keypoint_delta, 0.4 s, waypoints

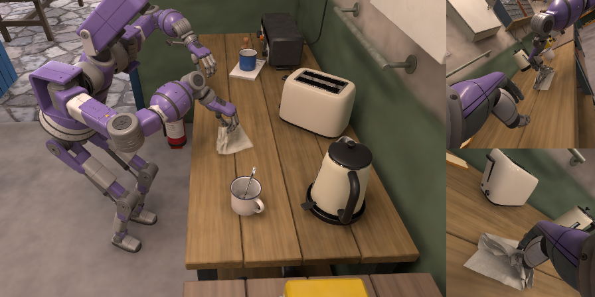R 3 754 987, 6 100 -1, 99 -6 -13, 0, tips 17 43 122, 21 58 125, 4 58 124, -12 53 122. L -88 683 1267, 23 94 -25, -63 34 70, 36, tips 15 -21 124, 21 -72 125, 4 -72 125, -12 -72 122. Camera 1691, -1 66 75, 100 2 0

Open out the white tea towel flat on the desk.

R508490464499499498498499514t501513495i500489496m500495498r500500500 L500500500497502503503499496t500500500i500500500r500501500
